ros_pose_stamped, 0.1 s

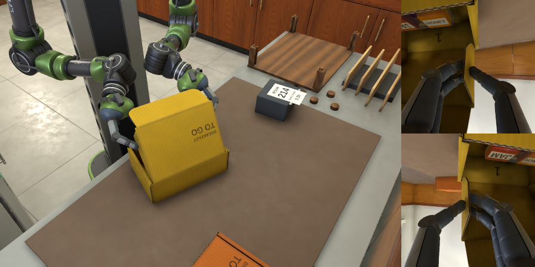R 496 -114 152, 89 12 -44, -19 97 -13, 0, tips 0 -11 144, 12 6 146, -12 2 144. L 496 88 153, 88 -11 -45, 19 98 12, 0, tips 0 8 144, 12 -9 147, -12 -4 144. Base. Camera 1080 -268 733, -63 36 -68, 50 87 0
right_pose: {position: {x: 0.4956, y: -0.1145, z: 0.1521}, orientation: {x: -0.117, y: 0.839, z: -0.003, w: 0.531}}
right_gripper: {position: 0.0000}
right_thumb: {thumb_x: 0.0000, thumb_y: -0.0109, thumb_z: 0.1438}
right_index: {index_x: 0.0115, index_y: 0.0060, index_z: 0.1455}
right_middle: {middle_x: -0.0115, middle_y: 0.0016, middle_z: 0.1439}
left_pose: {position: {x: 0.4964, y: 0.0882, z: 0.1534}, orientation: {x: 0.111, y: 0.845, z: 0.002, w: 0.523}}
left_gripper: {position: 0.0000}
left_thumb: {thumb_x: 0.0000, thumb_y: 0.0083, thumb_z: 0.1442}
left_index: {index_x: 0.0115, index_y: -0.0090, index_z: 0.1467}
left_middle: {middle_x: -0.0115, middle_y: -0.0043, middle_z: 0.1439}
base: {forward: 0.0000, left: 0.0000, turn_left: 0.000}

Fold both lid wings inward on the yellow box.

right_pose: {position: {x: 0.4855, y: -0.1126, z: 0.1319}, orientation: {x: -0.131, y: 0.784, z: -0.013, w: 0.607}}
right_thumb: {thumb_x: 0.0000, thumb_y: 0.0088, thumb_z: 0.1337}
right_index: {index_x: 0.0115, index_y: -0.0142, index_z: 0.1343}
right_middle: {middle_x: -0.0115, middle_y: -0.0042, middle_z: 0.1406}
left_pose: {position: {x: 0.4844, y: 0.0861, z: 0.1318}, orientation: {x: 0.126, y: 0.785, z: 0.014, w: 0.606}}
left_thumb: {thumb_x: 0.0000, thumb_y: -0.0130, thumb_z: 0.1323}
left_index: {index_x: 0.0115, index_y: 0.0151, index_z: 0.1335}
left_middle: {middle_x: -0.0115, middle_y: -0.0011, middle_z: 0.1427}
base: {forward: 0.0000, left: -0.0002, turn_left: 0.000}
